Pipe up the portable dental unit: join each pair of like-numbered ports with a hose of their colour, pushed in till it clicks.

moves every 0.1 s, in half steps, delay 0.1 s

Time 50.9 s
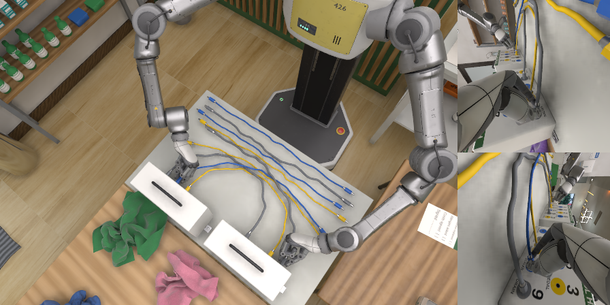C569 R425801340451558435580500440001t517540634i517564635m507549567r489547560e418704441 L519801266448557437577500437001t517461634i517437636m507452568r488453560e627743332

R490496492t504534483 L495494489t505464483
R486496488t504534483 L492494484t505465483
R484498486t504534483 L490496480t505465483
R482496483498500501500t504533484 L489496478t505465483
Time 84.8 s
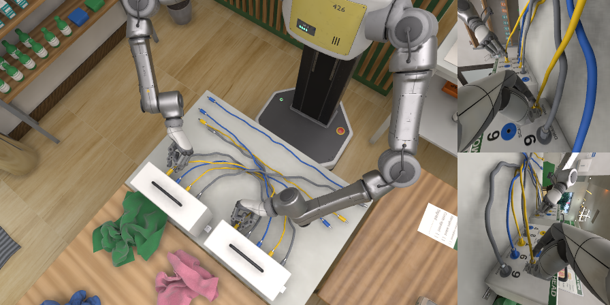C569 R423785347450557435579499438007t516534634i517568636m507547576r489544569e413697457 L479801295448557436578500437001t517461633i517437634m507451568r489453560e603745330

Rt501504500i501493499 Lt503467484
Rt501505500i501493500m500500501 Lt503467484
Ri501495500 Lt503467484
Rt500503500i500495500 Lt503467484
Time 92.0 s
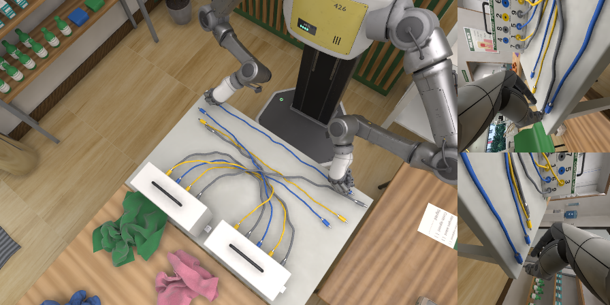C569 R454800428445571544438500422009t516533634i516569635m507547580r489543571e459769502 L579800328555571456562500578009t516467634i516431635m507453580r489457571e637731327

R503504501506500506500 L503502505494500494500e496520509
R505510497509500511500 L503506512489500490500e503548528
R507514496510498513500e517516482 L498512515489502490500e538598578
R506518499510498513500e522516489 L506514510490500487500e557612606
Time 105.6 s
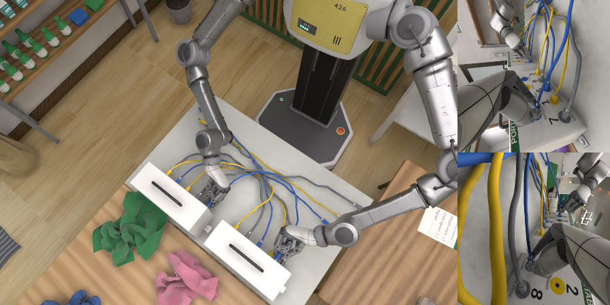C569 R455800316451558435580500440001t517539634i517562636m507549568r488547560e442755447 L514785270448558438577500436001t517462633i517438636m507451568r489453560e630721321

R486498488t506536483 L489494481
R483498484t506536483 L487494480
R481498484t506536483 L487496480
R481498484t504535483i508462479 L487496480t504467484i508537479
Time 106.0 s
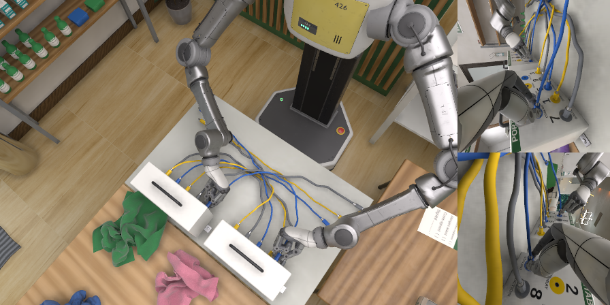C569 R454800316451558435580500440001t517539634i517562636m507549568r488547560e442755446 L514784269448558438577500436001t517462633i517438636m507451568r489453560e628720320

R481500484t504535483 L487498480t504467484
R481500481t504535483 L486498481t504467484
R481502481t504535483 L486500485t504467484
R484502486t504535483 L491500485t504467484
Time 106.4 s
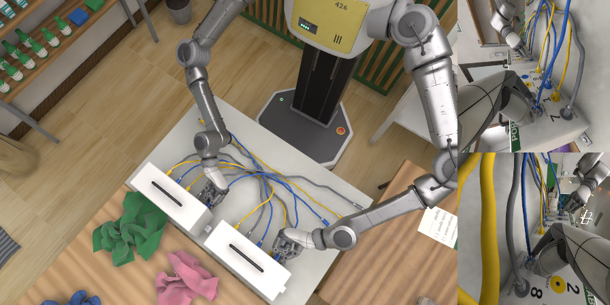C569 R454800315451558435580500440001t517538634i518562636m507549568r488547560e442754445 L513784268448558438577500436001t517462633i517439636m507451568r489453560e627720319

Rt504536483 L490500483t504467484
R483500487t504536483 Lt504467484
R491498496t504536483 L498498492t504466484
R498498504t504536483 L503498501t504466484
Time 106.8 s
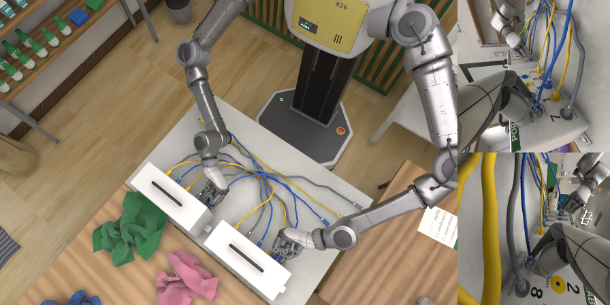C569 R454800315451558435580500440001t517538634i518562636m507549568r488547560e442754445 L513784268448558438577500436001t517462633i517439636m507451568r489453560e626720319

R499500505t504536483 L504498502t504466484
R498498504t504536483 Lt504466484
Rt504536483 Lt504466484
Rt505536483 Lt504466484
Rt503528488i505470486 Lt503474489i506529486
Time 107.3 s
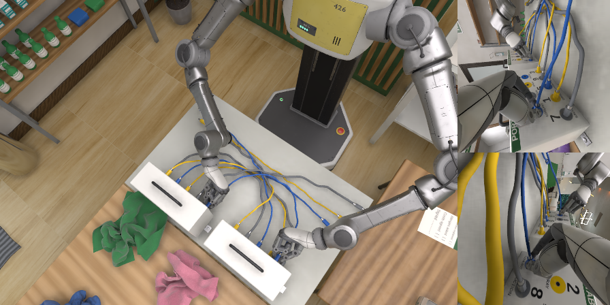C569 R454800315451558435580500440001t517538634i517562636m507549568r488547560e442755446 L513784268448558437577500436001t517462633i517439636m507451568r489453560e628720320

R498498504t501510497i502489497 L503498501t501491497i502510496
R499496505t500499500i499500500 L505496504t500501500i500499500
R505490511i499500500 L509490511
R511480522500502500500t500499500i500500499 L516482518500498500500t500501500
R519460535500506500500t500499500i500500499 L528474530500494500500t500501500i500501500
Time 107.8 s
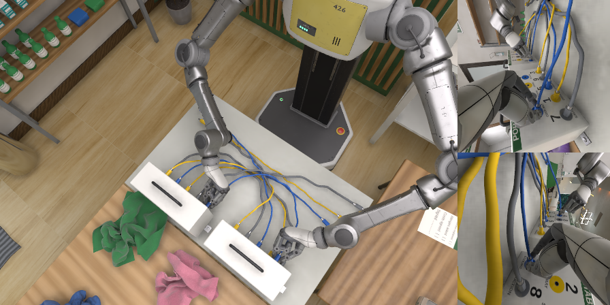C569 R454800316451558435580500440004t516537634i517565637m507549568r488547560e442755447 L514784269448558437577500436004t516464633i517436636m507451568r489453560e630720320

R522446548500512500500t500497500i500502499 L533470539501488502500t500503500i500498499
R517434551501522497500t499495500i499506500m500500502r500498503 L535474537503478501500t499504500i499494499m500501503r500501503
R510428550500532496500t499497500i499505500m500499507r500499505 L533482531503470501500t499503501m500501504r500501506
R501438551500536496500m500499505r501499506 L530492526503466501500t500501501i499497500m500502508r500501506
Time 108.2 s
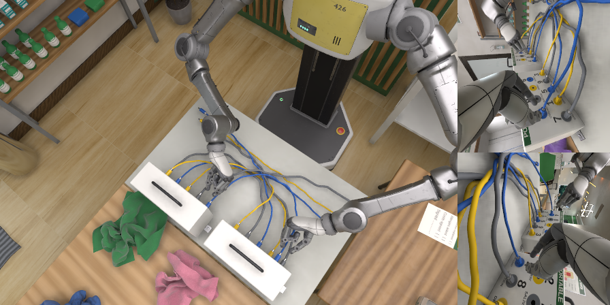C569 R458787326444558441572499431008t516534634i517567636m507549569r488546562e441756454 L521778276456559432584501446008t516467633i517434635m507452569r489454562e640718323

R496456554501538497500i499500500m500499507r501499506 L532498522504464500500m500501504r500501506e525530522
R492472556501538497500i500499500m500499506r501499505 L533502524504462500500m500502505r500502505e520528521
R490482560501538497500r500498504 L536502525503462501500m500501504
R492490564501538497500r500499503 L537504526503464501500r500501502
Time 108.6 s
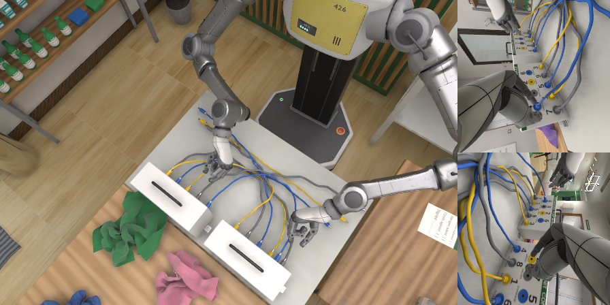C569 R456779338433561458551497414009t516533634i516569636m507547578r489544569e445762459 L529778280475561425596503471008t516467634i516431635m507454575r489456570e647724328

R491494566501540497500m499500502 L539504525503464501500
R491498566501540497500e535530516 L539506525503462501500m500499502r500500501
R491502566501540495500 L539506525504462500500
R490506567501538495500 L540506527504462500500
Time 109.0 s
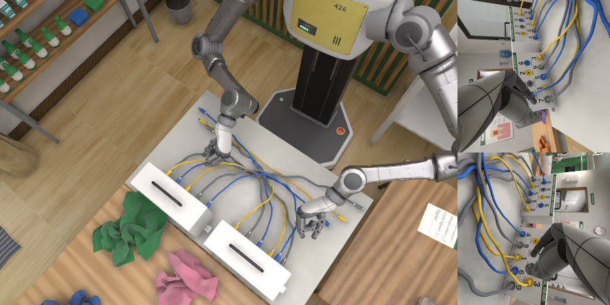C569 R454778351426563475529496404008t516533634i517569636m507546580r489543571e453769464 L538779285493563423600504494008t516467634i516432635m507454578r489457571e650731334

R490508567501538497500 L540508527504462500500
R489510570501540497500 L540510527503464501500
R489512570502540496500 L541510524502464499500
R488516568502538496500 L541514524503462498500e489532516
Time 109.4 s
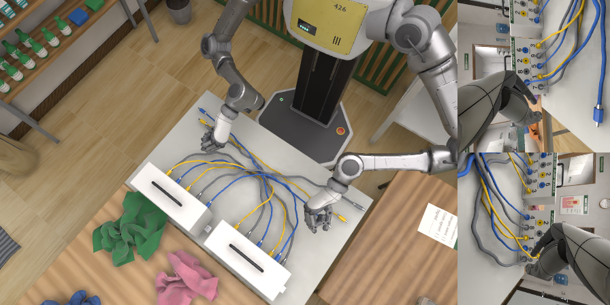C569 R451780368425566499498496400008t516533634i517569636m506546580r489544571e461774469 L549782290516566427597504525008t516467634i516432635m507453579r489457571e651738338

R488522566502538496500 L541518524503462498500e486532516
R487526567502538496500 L539522525504462500500
R488530568502538496500 L539528525504462500500
R490536567501538497500 L538534524504464500500
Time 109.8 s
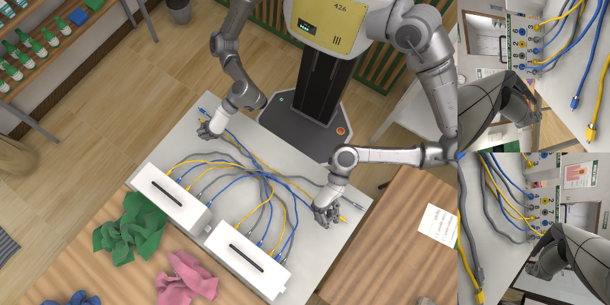C569 R448785383430568520471498404008t516533634i517569636m506546580r489544571e469778474 L558786296535569436586503551008t516467634i516432635m507453579r489457571e650744343

R487542567501538497500e531514523 L539538521503464498500
R487552564502538496500e530512522 L539546521503464498500
R489556558502536496500e530510522 L536552520503466498500
R491544543501526497500e524506516 L525544515502476499500
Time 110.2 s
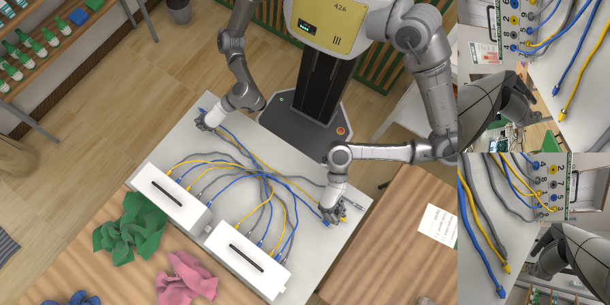C569 R446795397440570538446499416008t516533634i517569636m506546580r489544571e476782481 L568795300550570450570501572008t516467634i516432635m507453579r489457571e647753349

R494530529502514499500 L515528509502486499500
R498516513502506499500 L506514506502492499500
hold
hold
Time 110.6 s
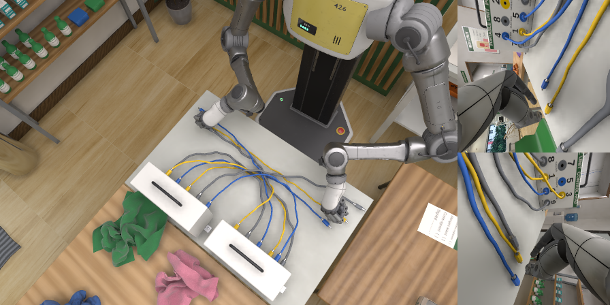C569 R445800402445570544438501422008t516533634i517569636m506546580r489544571e479782484 L571801302556571456562500578008t516467634i516432635m507453579r489457571e645758353

hold
R504504500504498507500 L501502506494502494500
R511510498507496512500 L504510510491502489500
R512522497510496517500 L502520511488500484500
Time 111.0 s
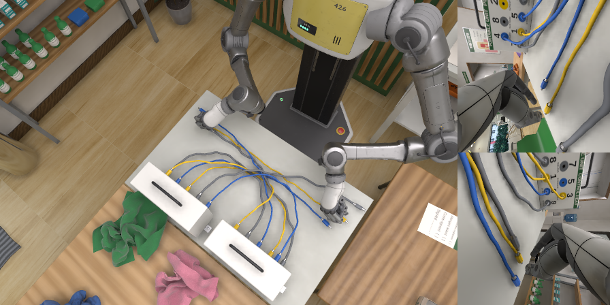C569 R445801402442568545438500421008t516533634i517569636m506546580r489544571e479782483 L571801303557568454563500578008t516467634i516432635m507453579r489457571e645758353

R510532496513494518500 L501528509487500482500
R506534499510496513500 L500532507490500487500e480512503
R503530501 L500530504494500494500
R501522502501500502500 L501522502
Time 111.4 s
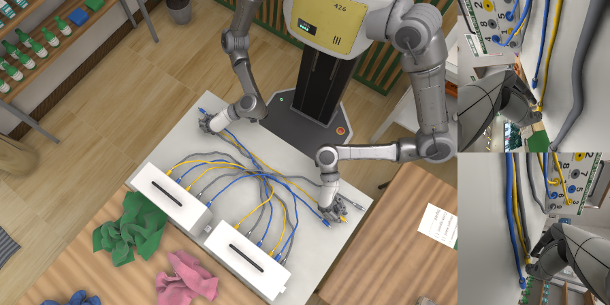C569 R447807401434558548441500419008t516533634i517569636m506546580r489544571e480783482 L571807304564558449563500578008t516467634i516432635m507453579r489457571e641761354

R499514503 L501512502
L501506502
R499506503
L501506502502500499500
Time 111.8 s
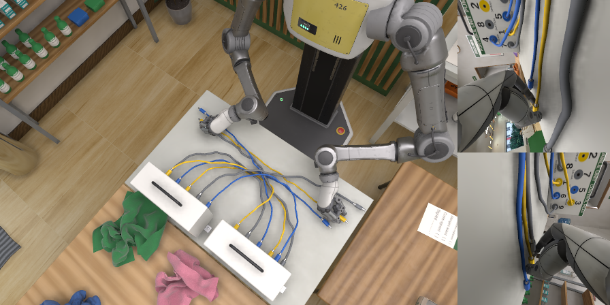C569 R447809401433557548441499419008t516533634i516569636m506546580r489544571e480783482 L571809304564557449563500578008t516467634i516432635m507453579r489456571e640762354

hold
Ri500497500 Lt500499500i500501500
R499508503t501504501i501494500 L501508502t501496500i501504500
hold
Rt501505500i501492499 Lt501495500i501505500
Rt501507499i501491499 Lt501494500i501506500
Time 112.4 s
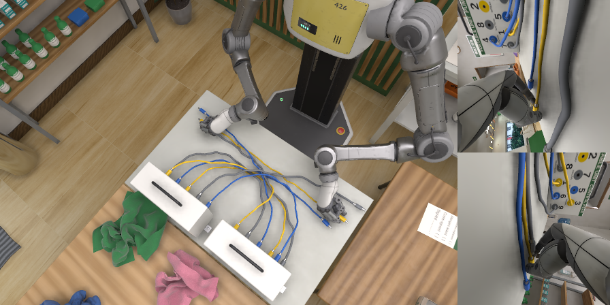C569 R447809401433557548441499419007t516534635i516567637m506546580r489544571e480783482 L571809304564557448563500578008t516467635i516432636m507453579r489457571e640762354

R498510504t501508499i501491499 Lt501493500i501507500
R498508504i501490499 Lt501492499i501508499
R498494504501498497500t502509499i502489498 L501494502t502490499i502510499
R498476501501496497500t502510499i502491498 L500476500503502501500t502489499i502511499
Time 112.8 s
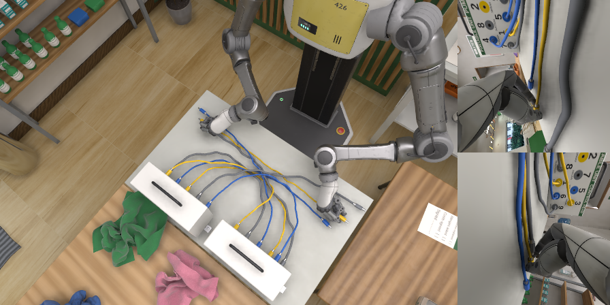C569 R447809401433557548441500419003t516535636i517564638m506547580r489544571e480783481 L571809304564557448563500578005t516465636i516434637m507453580r489457571e640762354

R499448491500490500500t501512497i502486496m500501499 L492448498500510500500t501491497i502510497
R504428484499482503500t503525490i505473489m501500497r500500497e471490492 L482426502497518499500t502479492i503521491m500500498r500500497e513468471
R507424473501474502500t503527489i505470488m501500496e460486489 L472422501496528498500t502478491i503522490m500500496
R506430464502468503500t502521492i504476491r500500497e457484487 L464428499498534497500t503477491i504522491r500500497
